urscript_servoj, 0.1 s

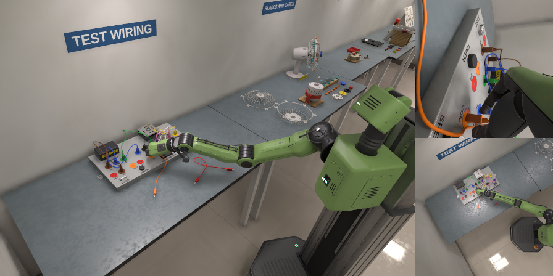R joints 44 26 60 -48 -37, 717 -497 60, 22 -71 -66, 97 24 7, 11, tips 15 28 125, 15 65 125, 6 43 73, -10 40 66. Torso joints 538. Base. Camera 771 549 957, -24 -76 -61, -97 23 9
servoj([0.7693, 0.4542, 1.0408, -0.8293, -0.6526])
rq_move(226)
set_thumb([0.015, 0.028, 0.125])
set_index([0.015, 0.065, 0.125])
set_middle([0.006, 0.043, 0.073])
set_ring([-0.010, 0.040, 0.066])
set_torso([0.538])
set_base([0.000, 0.000, 0.0000])

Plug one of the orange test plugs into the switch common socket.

servoj([0.7615, 0.4531, 1.0731, -0.8532, -0.6497])
rq_move(215)
set_thumb([0.015, 0.026, 0.124])
set_index([0.015, 0.068, 0.125])
set_middle([0.006, 0.043, 0.074])
set_base([0.000, 0.000, 0.0001])
